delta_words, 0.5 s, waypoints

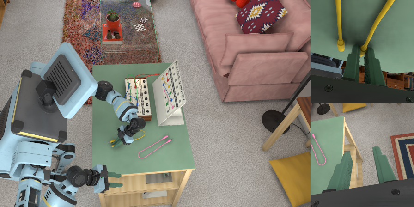R -58 1283 497, 80 58 17, 21 -1 -98, 34. L -107 1583 838, -61 75 -28, 42 0 -91, 9. Base. Camera 2350, 7 81 59, 100 -8 0

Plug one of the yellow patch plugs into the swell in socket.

R up 1 L right 24 up 167 away 106 tipaway 4 cw 2 tipright 27 close 9 B500500500
